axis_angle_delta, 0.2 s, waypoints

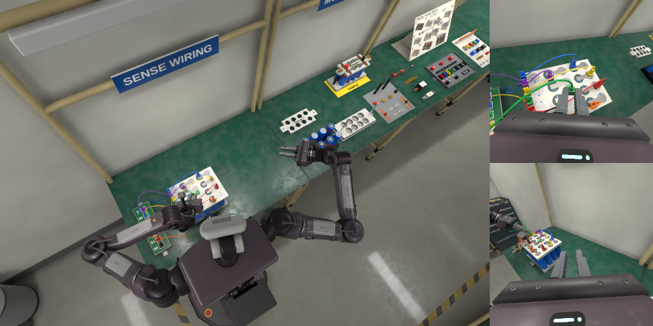R 348 -464 372, 67 66 -34, 70 -71 0, 18. L 394 -20 253, 61 -41 -68, -43 -89 16, 11. Base. Camera -55 68 1560, 33 -27 -91, -51 -86 7

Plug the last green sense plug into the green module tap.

right position: 0.0 0.1 0.0; rotation: -0.97 0.20 0.13 0.6
left position: -0.1 0.0 -0.3; rotation: 0.89 -0.36 -0.28 9.2; gripper: 0.0
base: 0.0 -0.1 0.0
